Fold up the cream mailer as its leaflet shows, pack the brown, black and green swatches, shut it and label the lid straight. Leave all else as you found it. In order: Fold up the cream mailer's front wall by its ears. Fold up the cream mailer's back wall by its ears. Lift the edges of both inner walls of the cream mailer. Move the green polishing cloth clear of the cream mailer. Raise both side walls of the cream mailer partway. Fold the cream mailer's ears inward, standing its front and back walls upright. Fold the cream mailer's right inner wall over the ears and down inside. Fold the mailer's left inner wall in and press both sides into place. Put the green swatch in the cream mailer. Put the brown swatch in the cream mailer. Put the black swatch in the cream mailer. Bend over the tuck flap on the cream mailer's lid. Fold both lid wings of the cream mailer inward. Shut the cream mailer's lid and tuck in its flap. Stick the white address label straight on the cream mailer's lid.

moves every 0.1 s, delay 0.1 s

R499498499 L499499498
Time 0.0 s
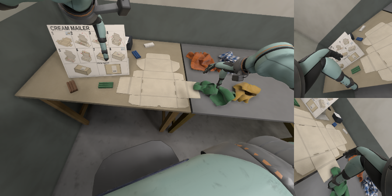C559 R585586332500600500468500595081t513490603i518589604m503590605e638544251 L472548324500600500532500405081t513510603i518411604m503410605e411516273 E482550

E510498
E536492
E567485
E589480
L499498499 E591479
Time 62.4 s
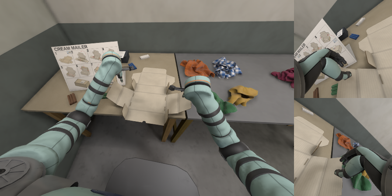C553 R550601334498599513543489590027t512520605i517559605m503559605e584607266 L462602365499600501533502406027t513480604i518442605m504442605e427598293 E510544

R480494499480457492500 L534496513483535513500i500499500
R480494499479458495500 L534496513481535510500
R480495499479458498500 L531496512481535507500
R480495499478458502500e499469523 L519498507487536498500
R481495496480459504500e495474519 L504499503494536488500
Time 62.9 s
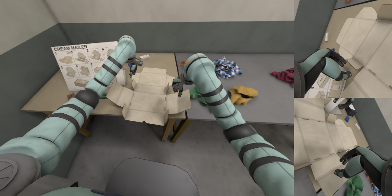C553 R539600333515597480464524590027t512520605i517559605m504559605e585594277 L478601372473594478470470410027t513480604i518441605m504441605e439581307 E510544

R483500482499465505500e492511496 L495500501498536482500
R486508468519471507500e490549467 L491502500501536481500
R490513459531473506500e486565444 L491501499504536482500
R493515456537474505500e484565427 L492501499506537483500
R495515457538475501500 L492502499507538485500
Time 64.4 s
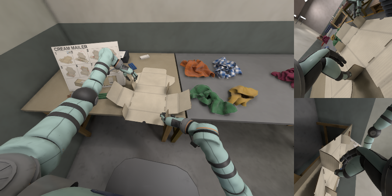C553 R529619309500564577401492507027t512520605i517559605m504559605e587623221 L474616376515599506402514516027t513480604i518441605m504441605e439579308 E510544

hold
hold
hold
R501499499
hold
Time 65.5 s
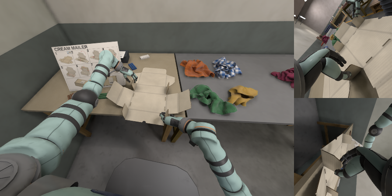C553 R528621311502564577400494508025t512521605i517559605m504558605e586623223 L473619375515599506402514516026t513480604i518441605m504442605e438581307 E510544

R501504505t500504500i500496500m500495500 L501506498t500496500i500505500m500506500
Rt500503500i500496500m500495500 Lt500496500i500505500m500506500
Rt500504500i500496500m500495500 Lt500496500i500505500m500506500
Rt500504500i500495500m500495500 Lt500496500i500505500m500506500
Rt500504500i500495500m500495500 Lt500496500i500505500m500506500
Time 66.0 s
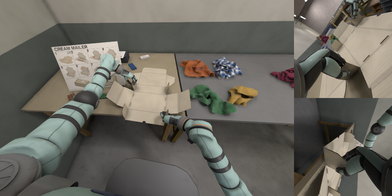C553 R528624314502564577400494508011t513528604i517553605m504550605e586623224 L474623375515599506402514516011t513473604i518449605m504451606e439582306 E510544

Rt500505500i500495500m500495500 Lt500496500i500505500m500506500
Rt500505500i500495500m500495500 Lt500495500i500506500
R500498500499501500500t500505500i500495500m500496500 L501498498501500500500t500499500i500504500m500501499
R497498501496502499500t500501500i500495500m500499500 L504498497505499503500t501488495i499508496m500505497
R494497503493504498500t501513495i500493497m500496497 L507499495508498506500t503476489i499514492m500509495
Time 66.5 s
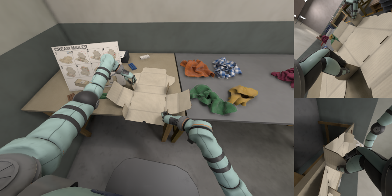C553 R528623314502565576401494508000t513532605i518546606m504544606e586623224 L474623375515599507402514516001t513470605i518456606m504456606e439582306 E510544

R493496503491504497500t503526487i499486492m500492495 L509498493510499507500t504469482i498518488m500511493
R493496504490504497500t505533480i498481488m501489493 L509498493511499507500t504470483m501511493e500520487
R493497506487503500500t505531481i498482489m501488493 L509500492514499503500i501519490m500512493
R493497507483501503500t505531482m501486493e496492535 L508500491516500499500t504472485i499519490m499513493
R495496508482500503500e506487539 L505500490517500497500m501514492
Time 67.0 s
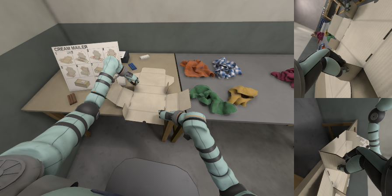C553 R525623316510577563401500515000t512535604i518543604m503545605e579623235 L478623372504596527401500515000t513466603i518457604m504456606e436595298 E510544

R498496510482500503500i498483491e507485537 L502500490518500496500
R501497511482500503500e504485533 L501499490517500496500
R503497511482500503500e502485530 L500499489515500497500
R505496513483500504500 L497499488511500498500
R506497514484500504500t508531482m501484491 L495499486507501499500
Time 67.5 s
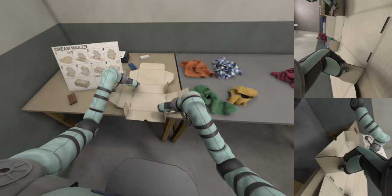C553 R524623321506594533401501515000t511535604i519542604m503546606e581616254 L479623368508583556401500515000t512466603i517457605m502456606e433608284 E510544

R508498515485501503500 L494500485503501499500
R509499515486501502500 L493501486
R508501514489501502500 L493502488
R506502511492501502500 L494504490
R504503507495501501500 L496505493
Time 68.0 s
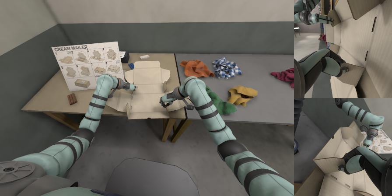C553 R527622328501600507401500515000t510535604i519542604m504547607e582607266 L476623362509579561401500515000t512466603i517456605m502457606e429613277 E510544

R502503504t510531483i498485492m500482490
R501502502499500500500 Lm502514491
hold
hold
R503502500500503500500 L504505504499503501500
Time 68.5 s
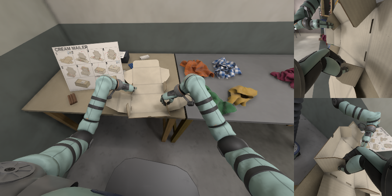C553 R528623330500600502401500515000t510535604i517542604m505547607e582605269 L475624361510578561401500515000t512466603i517456605m503457606e428614276 E510544

R506502501500506500500 L509505509499505501500
R507503502500506500500 L511505511499506500500
R506503502500505500500 L512503510499505500500
R505503502499498500500t511531482m500482489 L509501504500498500500
R504503502499490500500e497495507 L505501498500491500500t504473485m501515489
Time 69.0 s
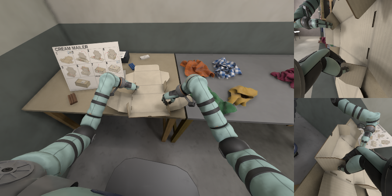C553 R531622331500600502402500522000t510534604i517542604m505546606e584606268 L480624365512579560402500521000t513466603i517456605m504457606e431611281 E510544

R503502502499486500500e496493510 L503501495499487500500
R503502503498487500500 L502500494499487500500
R503503505498492500500 L501501491500491501500e507508489
R504504507497497500500 L499502488500496502500
R504505508497500500500 L498503487500499502500
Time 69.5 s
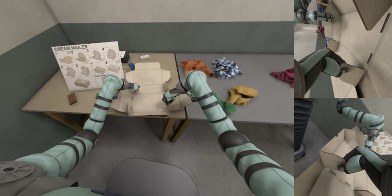C553 R532623332500600499400500502000t512534604i517543604m504545605e583601272 L480625363498579561400498500000t511466603i517457605m503456606e434615276 E510544

R503505508497501500500 L498505488500499501500
R502504505498500500500 L499505492500499501500
R501503503 L500506495
hold
Lt507472485m502513493
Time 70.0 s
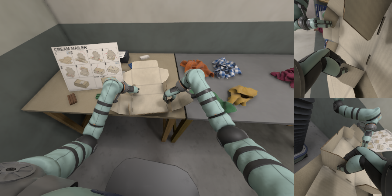C553 R533624336500600493400500501000t513534604i517543604m504545606e581598276 L479625359494578562400495497000t510466603i517457605m503456606e433617272 E510544

L499505498
hold
R500501500501501500500 L499504499
R500500497502503500500 L501502503497504499500
R501499494502504500500 L504499507496506499500
R501499492503505500500 L506498509496507499500
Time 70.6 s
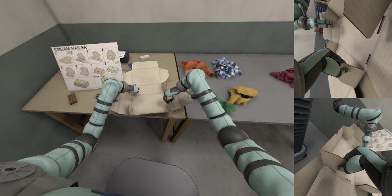C553 R533624335500600494400500504000t512534604i517543604m504545606e581599275 L479625360496579561400496500000t510466603i517457605m502456606e433616273 E510544

R501499491503505500500 L507496510496507498500
R501499491503505500500 L508496510496507498500
R501499491503505500500 L508496510497507498500
R501500491503505500500i500485492 L507496510497506498500
R501500491503505500500 L506496509497505499500
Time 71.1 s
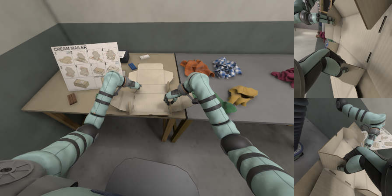C553 R533623330500600499401500512000t512534604i517542604m504545606e585603269 L483624365505583556401499512000t511466603i517457605m502456607e434611281 E510544

R501501494 L504496505498504499500
R501502497
L501498500t504472485m502514491
hold
hold
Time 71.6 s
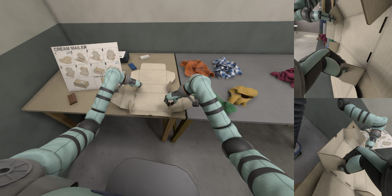C553 R533622329500600502401500515000t512534604i516543604m503545605e586605267 L484623368508584554401500516000t511465603i517457605m504456607e435608286 E510544

hold
R503502499500495500500 L494500496500494500500
R505503500500490500500 L487501495500489500500e498509488
R505503500500493500500 L486501496501493500500
R504503500500497500500 L489503496502498500500
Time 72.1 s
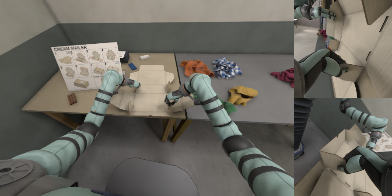C553 R535622329500600502400500506000t512534604i516543605m503544605e586604268 L481623367504584555400500506000t511465603i517457605m505456606e434610283 E510544

R503503501499499501500 L492505494503500499500
R502503502498500501500 L494506492505501499500
R501504503498501501500 L496507491506501500500
R500504503498501501500 L497508490506500500500t506472484m500512493
R500504503498500500500 L498509489505500500500
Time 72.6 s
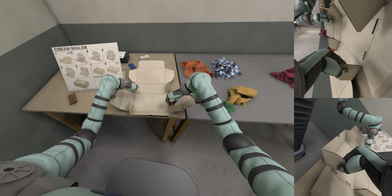C553 R536623331498600499400499505000t513534604i516543605m504543605e586602270 L478623364505577563400502506000t510466603i517457605m505457605e432614277 E510544

R500504503498500500500 L498509490503500501500
hold
R500503501
hold
Rt507532482m501486492
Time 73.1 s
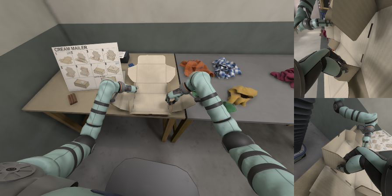C553 R536623332498600496400498505000t513534604i516543605m504543605e586601272 L478624361505574567400501506000t510466603i517457605m501457605e431617272 E510544

L499507499
R500503501499499501500 L499508495499498502500
R501504503499497502500 L499508492499495503500
R501504504499498501500 L499509491499495503500
R500505504 L499510491499497503500
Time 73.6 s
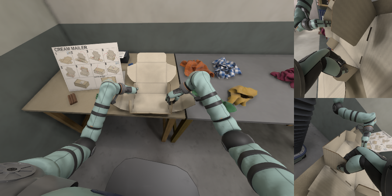C553 R536624333497600495400497503000t513534604i516544605m503543605e585601273 L477625359500573568400499501000t510467603i517457605m501457605e432618270 E510544

R500505504499500499500 L499511491498498503500
R500505504498500499500 L499511492498498502500
Rt506532482m501486491 L498510495
L498507498498499501500e504502497
L499506500
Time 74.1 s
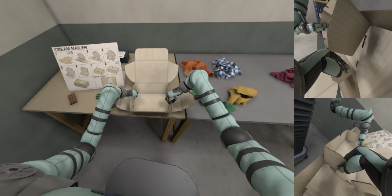C553 R536624335497600492400498502000t513534604i516544605m504543605e584599275 L477627355496573568400496498000t509467603i517457605m501457605e432620265 E510544

hold
L499505501498500501500
hold
R500503501t505530483i500485492 L499506500t507472485i499518490m503511495
R500507505498500500500t504528486i500486494m501487492 L498508497498501499500t507474487i499516491m503510495
R500510509496501500500t504526487i500488494 L498510494498502499500t507476488i499515492m502509496
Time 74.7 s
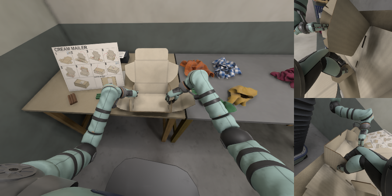C553 R536624335497600492400498502000t513534604i517544605m504544605e584599275 L477627355495573568400496498000t509467603i517457605m502457605e433621265 E510544

R500512509496501499500t503525488i499489495m501488492 L499511494499500501500t506477489i499514493
R499512508496500498500t503524489i498490496m501489493 L499511495500498502500t505478490
R500512506496500499500t503523489i498491496 L499512495500497503500i499513493m501508497
R500512504497500499500m500488492 L499513495500497504500t506479491i500513494
R500508502t502522490m497487492 L500512497501497504500i500512494m502507497
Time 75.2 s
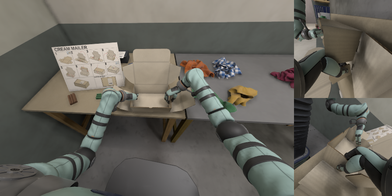C553 R535629339499599483400499503000t514534604i519544605m507544605e579594280 L477631352494572569400495496000t510467604i516457604m502457605e433622259 E510544

L500511497501497503500e499502494
R500504499t502521490 L499510497501499502500t505479491m501508496
Rm500487492
hold
hold
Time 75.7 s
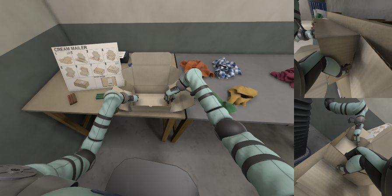C553 R535630340499598482400500503000t514534604i519544605m504544606e578594281 L477633350488572569401491493000t510468604i519458604m502457604e433623258 E510544

R501502499t501516493i498494497m501491494
R501501499t501506498i499498499m501497498
R500501499t500499500i500501500m500501500
Rt500499500i501501500m499501500
Rt500498500i501502500m499502500
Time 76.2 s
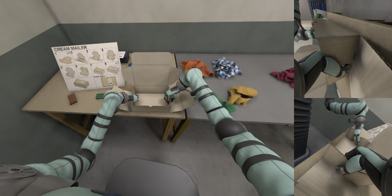C553 R535630339500598482400500503000t514533604i519545605m504545606e578594280 L477633350488572568401490493000t510468604i519458604m502457604e433622258 E510544

R500498501502500500500t500498500i501502500m500502500
R500485505507500500500t500495500i500506500m500507500
R500470508513500499500t500489500i499511501m500511500e505500499
R500459506516500499500t499485500i499516501m500515500e507499498
R502455503515502500500i499511501e512498497
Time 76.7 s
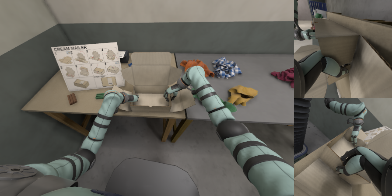C553 R535623342500600493400500502012t514527605i520552605m503552606e580594280 L477633350488572568401490493000t510468604i519458604m502457604e433622258 E510544

R519466502511516504500i499506500e521508486
R536481502508531508500e526520473
R544489501507538510500e523525465
R545491500506539511500e517525464
R545494499506539511500e510524464
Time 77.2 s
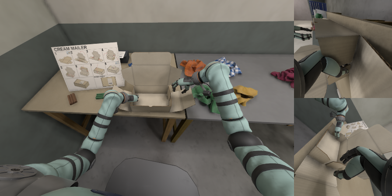C553 R548608344494599515409488540035t513516605i518563606m503563606e591601269 L477633350488572568401490493000t510468604i519458604m502457604e433622258 E510544

R545498498507539511500e502525464
R544502498507538510500e494524465
R541509497506535509500e488522469
R529524498503521505500e489518474
R514537499501507501500e491513480
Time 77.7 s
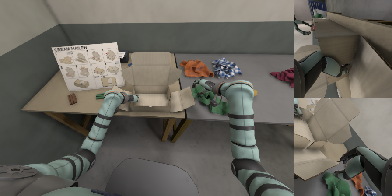C553 R573608344491594533462466586035t513515605i518563606m503564606e592614250 L477633350488572568401490493000t510468604i519458604m502457605e433623259 E510544

R493539500e485512485
R475533501
R461521501
R454508501500500500500e484504501
R462497501500499503500e494500504
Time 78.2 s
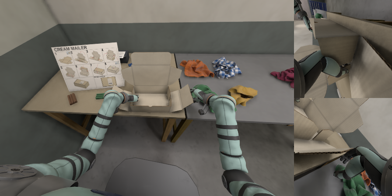C553 R567626344492594534468465588035t513515605i518563606m503564606e582620243 L477633350488572568401490493000t510468604i519458604m502458604e433623259 E510544

R474490501500499507500e495500505
R478487501500508511500e488502502
R477486500501517512500e481504498
R474489500505516507500i499500500e480506494
R471494500510511501500e486505491
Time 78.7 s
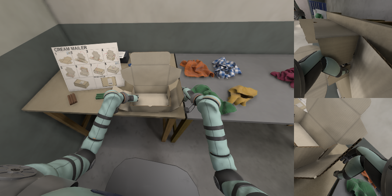C553 R551622345482591537485461591035t513515605i518562606m503564606e576622243 L477633350488572568401490493000t510468604i519458604m502458604e433623258 E510544

R472493501520501493500i500501500e512501490
R474491501528489485500e527498490
R479494500524479480500i501502500
R485497502515474478500
R489501503500474478500
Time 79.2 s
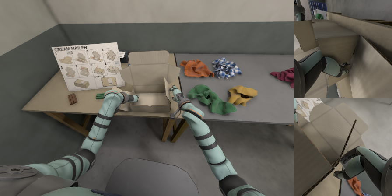C553 R538617346491574567470434569035t513515605i516563605m503564606e583621240 L477633350488572569401491493000t510468604i519458604m502459604e433623259 E510544

R490503504486477478500i502502500
R492504504477481480500i502505500
R494503503474486483500i503508501
R496505501481492489500i504510502
R496507500490496494500i505510502
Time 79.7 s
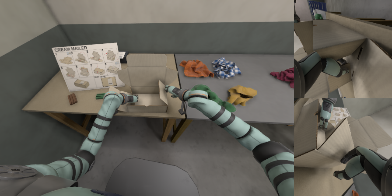C553 R534618348497589546426467559033t513515605i514558603m503564606e606594266 L476633351488570570401490493000t511468604i519457605m502460604e432623258 E510544

R495508500494498497500i506510503
Ri507510503
Ri508511503
Ri508512502
R496507499i508512502
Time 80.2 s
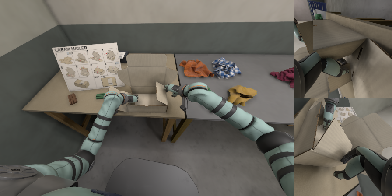C553 R535617348500592539424475559034t513515605i515560604m503564606e606589270 L476633351488570570401490493000t511468604i519457605m502460604e432623258 E510544

R500499498498498498500i509513502
R503489497498497498500
R499480498498496498500i509511501
R494477499499494497500i505508500
R490487501499493497500i502503499
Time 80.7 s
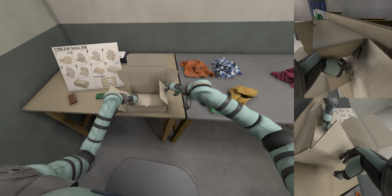C553 R536613346500593538422477558038t513515605i523568607m503564606e609585270 L476633350488571570401491493000t511468604i519457605m502460604e433623257 E510544

R487497502499493497500i499500499
R487503502499493497500i498499499
R489506501498494497500i497498500
R491508501498495498500
R492510501498495499500i498499500
